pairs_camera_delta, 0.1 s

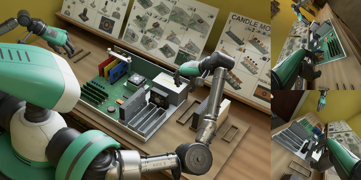R 190 -14 1240, 0 62 78, -78 -49 38, 36, tips 15 22 124, 24 72 125, 7 72 125, -10 40 65, -21 39 60. L -303 -160 1388, 15 45 88, -96 -16 25, 30, tips 14 -24 124, 24 -69 125, 7 -70 125, -10 -40 66, -21 -39 60. Base. Camera 1026, 0 -74 -68

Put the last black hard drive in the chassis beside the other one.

R: position x=+53 y=+7 z=+2 rotation rx=+2.0 ry=+0.0 rz=+0.0 grip=+1 thumb thumb_x=+0 thumb_y=+0 thumb_z=+0 index index_x=+0 index_y=+0 index_z=+0 middle middle_x=+0 middle_y=+0 middle_z=+0 ring ring_x=+0 ring_y=+0 ring_z=+1 little little_x=+0 little_y=+0 little_z=+0 | L: position x=+0 y=+0 z=+0 grip=+1 thumb thumb_x=+0 thumb_y=+0 thumb_z=+0 index index_x=+0 index_y=+0 index_z=+0 ring ring_x=+0 ring_y=+0 ring_z=+0 little little_x=+0 little_y=+0 little_z=+0 | base forward=+0 left=+0 turn_left=+0.0
